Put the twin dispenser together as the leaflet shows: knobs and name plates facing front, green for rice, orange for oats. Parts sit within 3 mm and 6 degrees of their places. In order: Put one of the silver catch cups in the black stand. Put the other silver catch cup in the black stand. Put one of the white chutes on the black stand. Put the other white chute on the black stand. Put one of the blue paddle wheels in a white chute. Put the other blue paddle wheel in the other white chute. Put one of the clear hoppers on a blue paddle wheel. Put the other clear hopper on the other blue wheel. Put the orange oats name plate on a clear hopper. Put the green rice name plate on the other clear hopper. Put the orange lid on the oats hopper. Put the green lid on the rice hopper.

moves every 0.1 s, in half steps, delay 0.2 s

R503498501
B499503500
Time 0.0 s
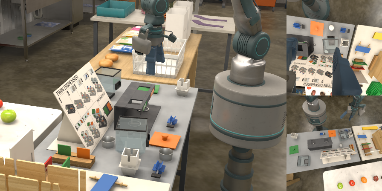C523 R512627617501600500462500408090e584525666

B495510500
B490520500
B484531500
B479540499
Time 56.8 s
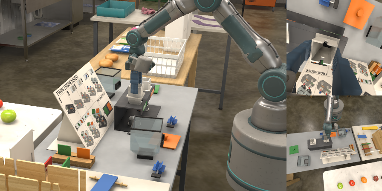C523 R498677687499600498476498403059e567559648

R502510498
R502510498
R502508500
R502508500
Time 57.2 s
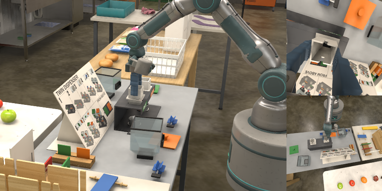C523 R498679687500600498476498403059e566560648

R502508500
R502510498
R502510498
R502510498
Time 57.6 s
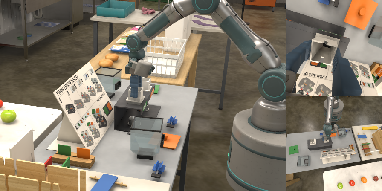C523 R498681687499600498476498403059e565561649

R502508500
R502508500
R502506498
R502502498
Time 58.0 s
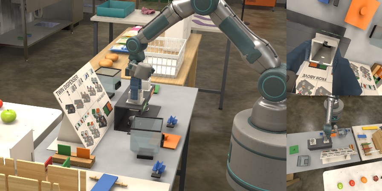C523 R498684687500600498476498403059e564562649

hold
hold
R502502498500500500511
hold
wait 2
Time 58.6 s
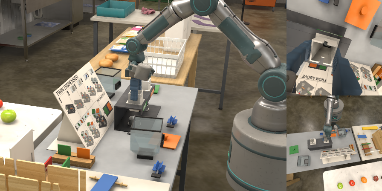C523 R498685687500600498476498403062e564562650

R502496500
hold
R502496498
R501498494
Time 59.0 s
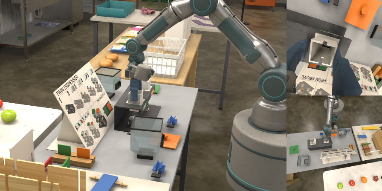C523 R498685687500600498476498403070e564562650

hold
hold
R502496498
hold
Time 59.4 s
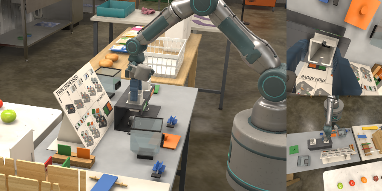C523 R497685686500600498476498403070e564562649

hold
R502480498
R501462496
R500448492
R503450483
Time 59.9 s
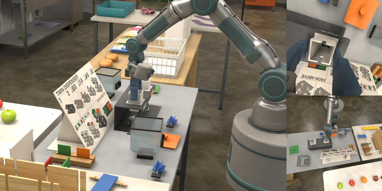C523 R497682686500600498476498403070e565560648

R505464460
R507478433500502500480
R513488398500504500500
R518490376500508500500
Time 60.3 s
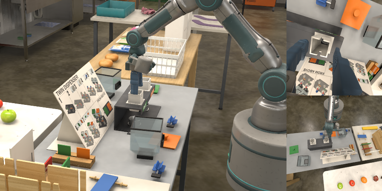C523 R498675679500600499476498403068e568555643

R522490362500524498500
R524492361497542497500
R526494358496558495500
R528498357494568496500
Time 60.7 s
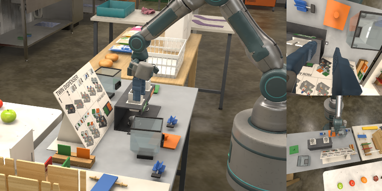C523 R502673653500600499461499408050e572548630

R529502358494576497500
R529508360492582496500
R530518360492586494500
R529528363493586496500
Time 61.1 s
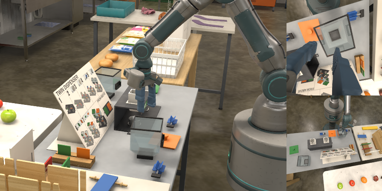C523 R507674625502600496421500439050e574544618

R527542366491582499500
R527556373491576501500
R527576387492568500500
R523592404492560501500
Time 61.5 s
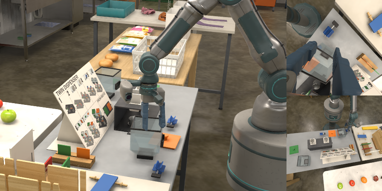C523 R512682598501600491400500491050e573545607

R517598430494542500500
R510592455496526500500
R506574477496512501500
R504554491
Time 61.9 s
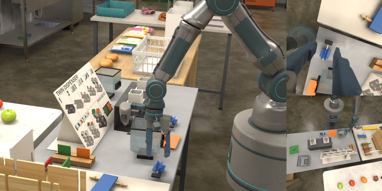C523 R515701583498599489402501522050e563554598

R504528499
hold
hold
hold
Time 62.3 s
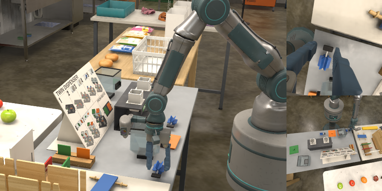C523 R516709581497599488403500524050e558559597

hold
hold
R501498504
hold
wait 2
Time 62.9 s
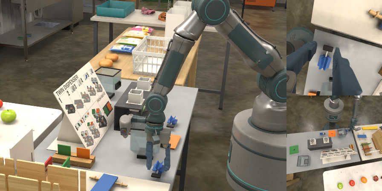C523 R516708582497599488403500524050e558559597

R502510501
R501526504
R501538504
R500540502
R506536499
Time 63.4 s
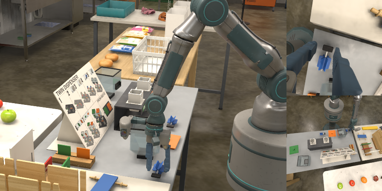C523 R515712582498599488403501524050e555562597

R510532500
R510518500
hold
hold
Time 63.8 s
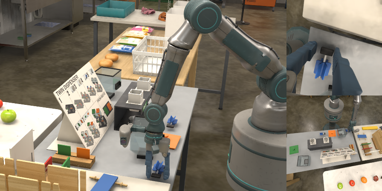C523 R516720582498599488403501524050e552567596

R502496501500500502460
R502498501500500500460
R502498500500500500460
R502498500500500500460
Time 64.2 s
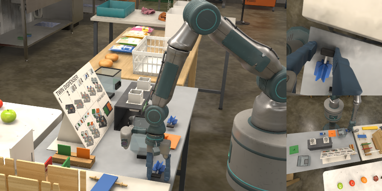C523 R517720582497599488403500524049e552567596

R502498501500500502490
R502498502500500500490
R502498502500500500490
hold
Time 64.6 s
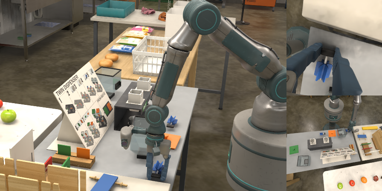C523 R517720582497599488403500524035e552567596

hold
hold
hold
R502480500
R502464502
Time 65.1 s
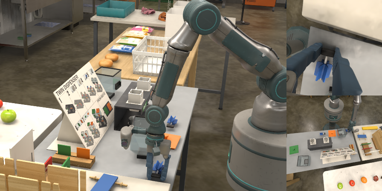C523 R517720582497599488403500524035e552567596

R510450508
R521450516
R543446524
R565442535
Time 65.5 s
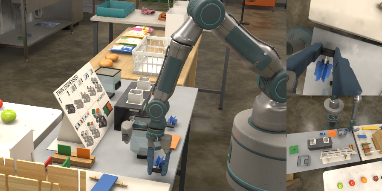C523 R519711584497599488403500524035e557560597

R587440553
R595444573
R584450595
R569454610502498498500
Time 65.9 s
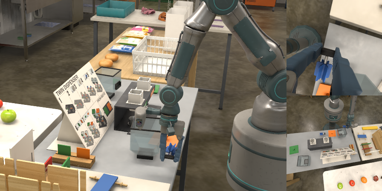C523 R533701593496599488403499524035e570548604

R552456620502486498500
R539458626502472498500
R524456630504454498500
R511454632504438498500
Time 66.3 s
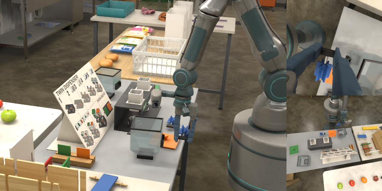C523 R544691615497599487401499515035e582540618

R495452630504424498500
R481452629504414499500
R462454626504410499500
R449456624504408500500
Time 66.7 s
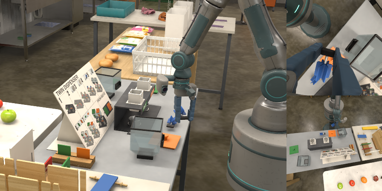C523 R544682641503599488406499466035e588538629

R437460619504410501500
R429464615503414500500
R422470609503424500500
R418476603504434500500
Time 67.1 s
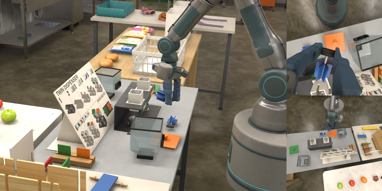C523 R532674664508599492443498418035e584542637

R422488591504452500500
R430498573502468501500
R448510550502484501500
R465516531
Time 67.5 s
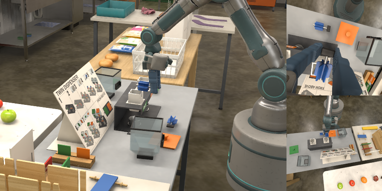C523 R515672684511599496477499403035e575550645

R482512515
hold
hold
R502498498500500500500
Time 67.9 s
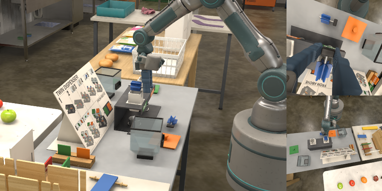C523 R512675687510599497478499403035e571554648

hold
hold
R502498498
R505500495
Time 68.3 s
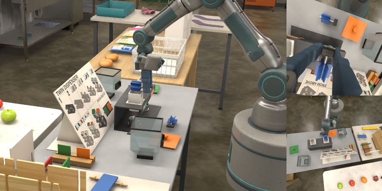C523 R512675687511599497478499403035e571555648

R505502493
R503504495
R502506498
R502508500
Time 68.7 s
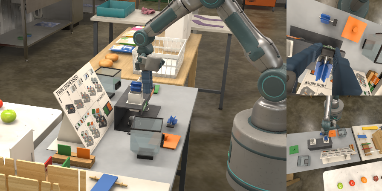C523 R512675686510599497478499403035e571555648

R502508500
R503508497
R502510498
R502510498
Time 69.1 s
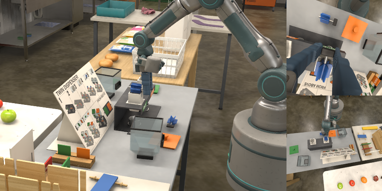C523 R512678686511599497478499403035e570555648

R502510498
R502508498
R502508498
R502508500
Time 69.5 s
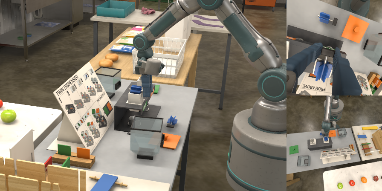C523 R512680686511599497478499403035e569557649

R502508500
R502508500
R502510498
R502510498
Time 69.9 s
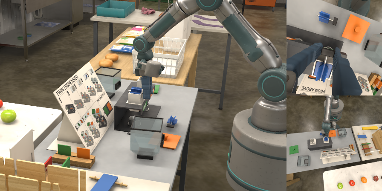C523 R512682686511599497478499403035e569557649

R502510498
R500508498
R502508498
R502508500
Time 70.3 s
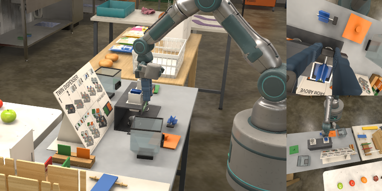C523 R512685686511599497478499403035e567559650

R502508500
R500508500
R502506498
R502502498
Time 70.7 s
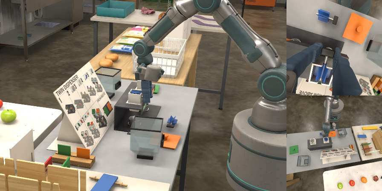C523 R512687686510599497478499403035e567560650

R502496498
hold
hold
hold
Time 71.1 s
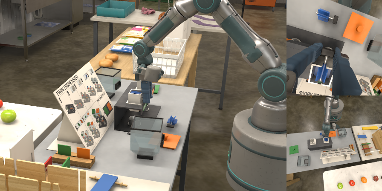C523 R512687686511599497478499403035e567560650

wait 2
R504498499498498500500
R504496499494496501500
hold
R502498500498498502512
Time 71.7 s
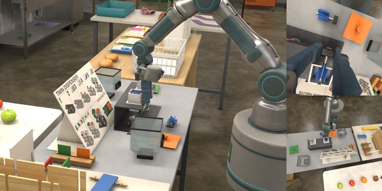C523 R512687686510599495479498402035e567560651

hold
hold
hold
hold
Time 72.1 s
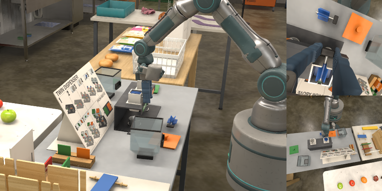C523 R512687686509599495480497402047e567560651

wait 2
R502498496
R500496494
R500496494
hold
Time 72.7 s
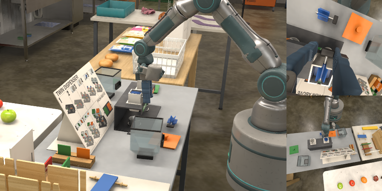C523 R512687686510599495480497402047e567560651

R502498498
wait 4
R502498496
hold
hold
hold
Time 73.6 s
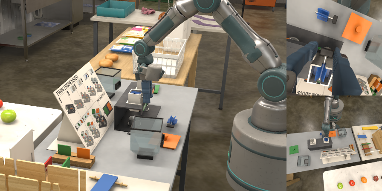C523 R512687685510599495480497402047e567560651

R500478498
R500460498
R502440498500496500500
R510438498500490500500
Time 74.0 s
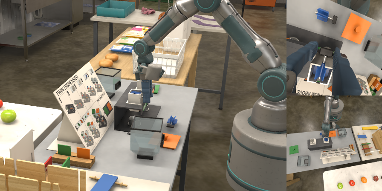C523 R512684685509599495480497402047e568558650

R532448504502478502500
R558470508502462502503
R582504512500436504500
R591536511500416506500
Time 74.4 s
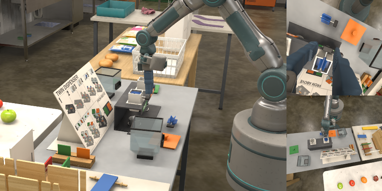C523 R518674686509600497495497400047e575551647

R589560506500404508500
R579570499499400508500
R567578493499400506500
R561584488498402506500
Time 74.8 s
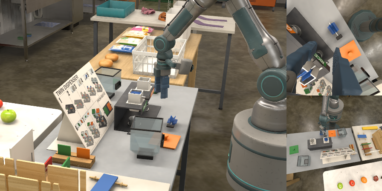C523 R535684688503600500555498416050e582548649

R552586485497414506500
R543582484497428502500
R529568486498450501500
R515550490498470501500
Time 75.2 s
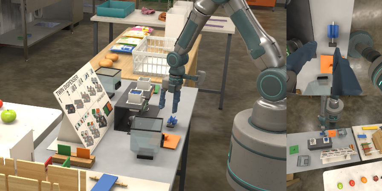C523 R545702685500600498593500463050e579553657

R508526493501486502500
hold
hold
hold
